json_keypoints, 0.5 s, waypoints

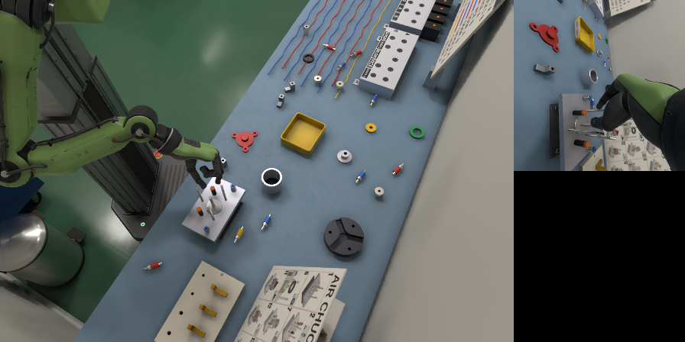R 368 -316 120, 18 -50 -85, 94 34 0, 11, tips 15 29 125, 16 65 125, 6 44 74, -10 40 66. Base. Camera 554 -722 933, -8 47 -88, 100 6 -5
{"arm": {"points": [346.6, -256.4, 221.9, 353.5, -321.4, 120.1, 382.4, -311.0, 120.1], "thumb": [14.8, 28.5, 124.6], "index": [15.6, 64.9, 125.5], "middle": [6.2, 43.6, 74.1], "ring": [-10.1, 40.4, 65.8]}, "base": [0.0, 0.0, 0.000]}

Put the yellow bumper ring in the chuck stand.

{"arm": {"points": [346.5, -256.9, 258.5, 353.6, -321.7, 156.6, 382.2, -311.3, 156.5], "thumb": [14.7, 28.6, 124.6], "index": [15.5, 64.7, 125.4], "middle": [6.1, 43.7, 74.3], "ring": [-10.1, 40.4, 65.9]}}
